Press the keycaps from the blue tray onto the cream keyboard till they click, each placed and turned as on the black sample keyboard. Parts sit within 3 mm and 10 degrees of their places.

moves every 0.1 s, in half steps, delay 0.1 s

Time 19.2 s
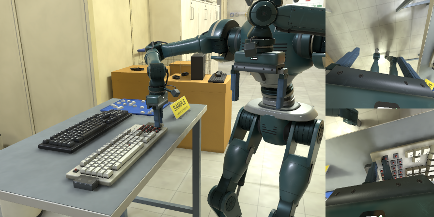C516 R493596529500600499464499407017e491531603 L559550432501600500429500570110e633506424

hold
hold
R500500500500500500510
R500500500500500500504
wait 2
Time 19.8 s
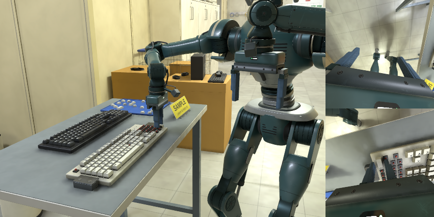C516 R493596529500600499464499407023e491531603 L559550432501600500429500570110e633506424

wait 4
R500490500
R501482498500500500479
R501486498
hold
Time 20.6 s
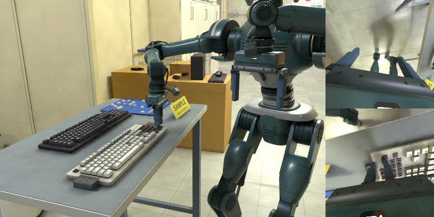C516 R494594529500600499464499407020e491530603 L559550432501600500429500570110e633506424

hold
hold
hold
hold
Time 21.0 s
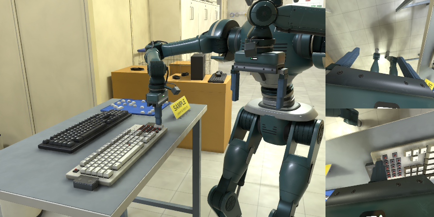C516 R494593529500600499464499407000e491530603 L559550432501600500429500570110e633506424

R500506500
R500512500
hold
R500506500
hold
